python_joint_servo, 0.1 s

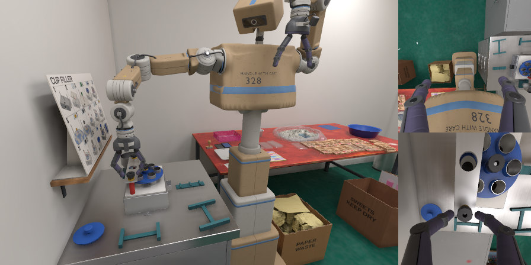R joints 33 86 -55 77 -67 1 -11, 236 -633 1042, 0 0 -100, -3 100 0, 39, tips 0 -28 146, 0 27 146. L joints 160 -13 -118 81 -45 73 -71, 283 -15 1440, 0 0 -100, 0 -100 0, 126, tips 0 75 146, 0 -74 147. Torso joints 740. Base. Camera 941 -549 1409, -92 24 -30, 25 97 0
right.servo_j([0.570, 1.497, -0.957, 1.348, -1.178, 0.024, -0.194])
right.gripper.move(0.039)
right.move_thumb(0.000, -0.028, 0.146)
right.move_index(0.000, 0.027, 0.146)
left.servo_j([2.793, -0.229, -2.052, 1.422, -0.777, 1.276, -1.233])
left.gripper.move(0.126)
left.move_thumb(0.000, 0.075, 0.146)
left.move_index(0.000, -0.074, 0.147)
torso.move(0.740)
base.move(0.000, 0.000, 0.000)

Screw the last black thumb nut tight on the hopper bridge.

right.servo_j([0.580, 1.502, -0.973, 1.360, -1.171, 0.022, -0.675])
right.move_thumb(0.000, -0.029, 0.145)
